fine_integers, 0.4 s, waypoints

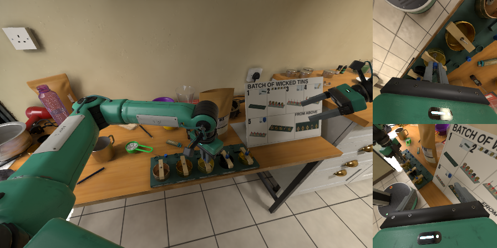R 697 -264 233, 3 77 -64, 100 -4 0, 100. L 494 62 77, 12 -7 -99, 51 86 0, 12. Base. Head 18 38. Camera 138 26 517, 75 24 -62, 31 -95 0
69729,-26447,23263,-17406,-16641,-8126,10000,49384,6198,7710,7962,29028,-587,1206,0,0,0,3129,6624

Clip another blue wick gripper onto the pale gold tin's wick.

69705,-26451,23282,-17405,-16642,-8132,10000,49380,6114,7406,7958,29027,-589,0,1,-3,3,3108,6626
